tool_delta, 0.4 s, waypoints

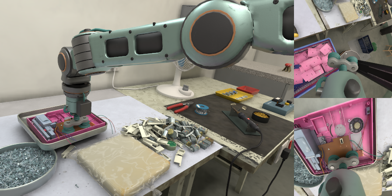R -160 298 499, 0 100 4, 68 -2 73, 0. L -67 48 -33, 20 83 53, 96 -26 5, 40. Camera 338, 4 34 94, 99 -13 0

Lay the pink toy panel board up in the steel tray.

R500500504499500500500 L500500500
